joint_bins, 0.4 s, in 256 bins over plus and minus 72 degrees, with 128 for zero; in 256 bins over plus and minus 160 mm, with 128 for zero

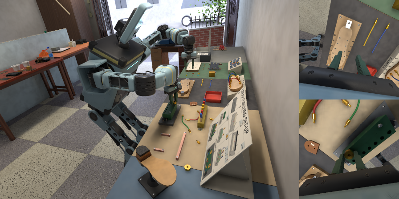R joints 122 18 -100 106 -91 81 -60, 439 -26 852, 1 0 -100, -53 -85 -1, 29. L joints -22 120 51 110 106 -80 -41, 474 348 953, 0 1 -100, 99 13 0, 43. Torso joints 372. Base. Camera 733 -1025 1443, -37 80 -47, 93 36 -12

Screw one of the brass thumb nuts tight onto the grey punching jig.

128 133 128 127 128 128 122 67 128 128 128 128 128 128 128 99 128 128 128 128
